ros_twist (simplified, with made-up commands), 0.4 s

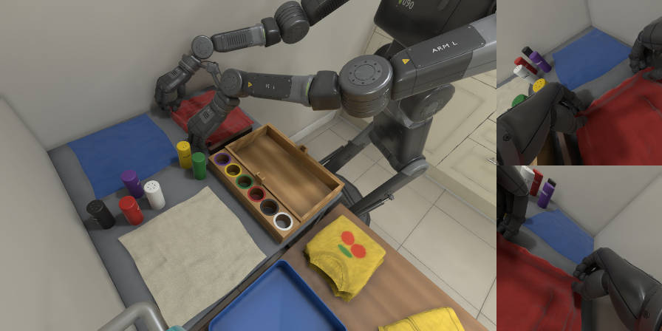R 673 -219 30, 21 9 -97, 90 38 23, 8, tips 15 35 124, 21 58 125, 4 59 125, -12 59 122, -28 61 109. L 600 -72 27, -1 -23 -97, -94 -32 9, 8, tips 15 -35 124, 21 -57 125, 4 -59 125, -13 -59 122, -28 -60 109. Base. Camera 675 500 608, -25 -57 -78, -95 30 8

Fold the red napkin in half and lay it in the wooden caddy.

right_twist: {linear: {x: 0.002, y: 0.002, z: 0.001}, angular: {x: 0.00, y: 0.00, z: 0.00}}
right_gripper: {position: 0.013}
right_thumb: {thumb_x: -0.001, thumb_y: -0.006, thumb_z: -0.002}
right_index: {index_x: 0.000, index_y: 0.008, index_z: 0.000}
right_middle: {middle_x: 0.000, middle_y: 0.008, middle_z: 0.000}
right_ring: {ring_x: 0.000, ring_y: 0.008, ring_z: 0.000}
right_little: {little_x: 0.000, little_y: 0.008, little_z: 0.000}
left_twist: {linear: {x: 0.003, y: 0.000, z: 0.001}, angular: {x: 0.00, y: 0.00, z: 0.00}}
left_gripper: {position: 0.013}
left_thumb: {thumb_x: 0.000, thumb_y: 0.008, thumb_z: 0.000}
left_index: {index_x: 0.000, index_y: -0.009, index_z: 0.000}
left_middle: {middle_x: 0.000, middle_y: -0.007, middle_z: 0.000}
left_ring: {ring_x: 0.000, ring_y: -0.008, ring_z: 0.000}
left_little: {little_x: 0.000, little_y: -0.008, little_z: 0.000}
cmd_vel: {linear: {x: 0.000, y: 0.000}, angular: {z: 0.000}}
